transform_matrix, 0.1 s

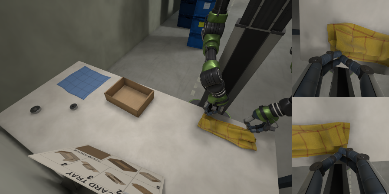R 424 -36 67, 4 0 -100, 9 -100 0, 0, tips 0 -5 145, 12 4 147, -12 4 147. L 405 167 66, 5 1 -100, 19 -98 0, 0, tips 0 6 142, 12 -5 144, -12 -6 145. Base. Camera 968 -90 693, -54 -37 -76, -56 83 -2
right matrix: 0.995 0.092 0.037 0.424 0.091 -0.996 0.003 -0.036 0.037 0.000 -0.999 0.067; gripper: 0.000; thumb: 0.000 -0.005 0.145; index: 0.012 0.004 0.147; middle: -0.012 0.004 0.147
left matrix: 0.980 0.194 0.054 0.405 0.193 -0.981 0.013 0.167 0.055 -0.002 -0.998 0.066; gripper: 0.000; thumb: 0.000 0.006 0.142; index: 0.012 -0.005 0.144; middle: -0.012 -0.006 0.145
base: 0.000 0.000 0.000

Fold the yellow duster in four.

right matrix: 0.997 0.074 0.028 0.423 0.074 -0.997 0.000 -0.033 0.028 0.002 -1.000 0.066; thumb: 0.000 -0.006 0.145; index: 0.012 0.005 0.147; middle: -0.012 0.005 0.147
left thumb: 0.000 0.000 0.140; index: 0.012 -0.001 0.142; middle: -0.012 -0.001 0.143
